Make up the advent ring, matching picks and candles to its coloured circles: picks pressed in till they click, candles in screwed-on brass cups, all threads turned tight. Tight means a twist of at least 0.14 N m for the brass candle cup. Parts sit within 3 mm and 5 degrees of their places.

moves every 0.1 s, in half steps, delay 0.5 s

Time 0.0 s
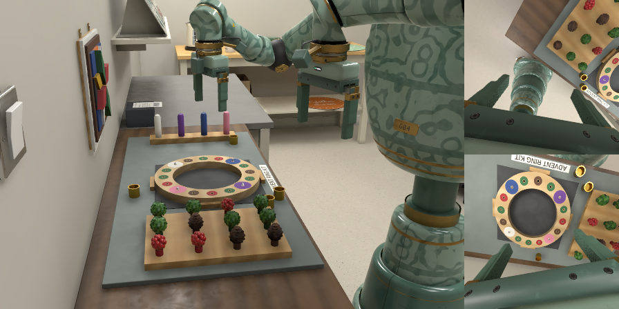C521 R487578541500600500554499416110e535553587 L545568463501600500447500585110e582503401

hold
B500498498
B500493494
R500500502 L500500502 B500485487
B501477480
B501470474
B501465470
B500460466
B500456462
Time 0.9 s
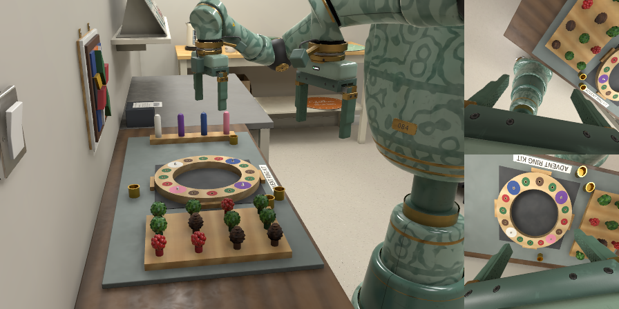C521 R487578544500600500553500415110e535553589 L544568465501600500448500585110e581503402

B500453459
B500451457
B500450457
B500451458
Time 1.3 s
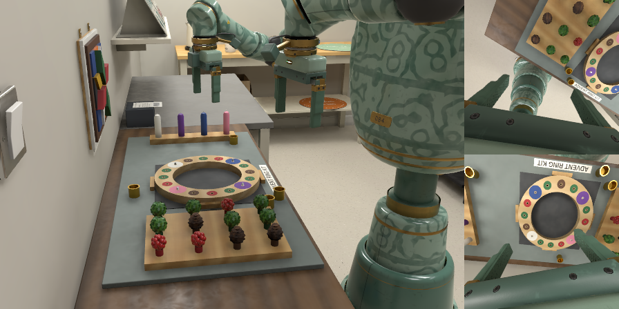C521 R483578567500600500546500411110e535553605 L533568483501600500455500589110e567504416

B500453459
B500456462
B500460465
B501465470
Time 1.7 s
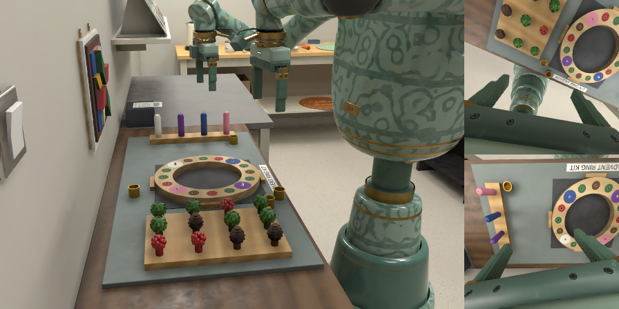C521 R482578601500600499535499406110e537553632 L521568512501600500466500594110e547504440

B501471475
B501478481
B500485487
B500493494
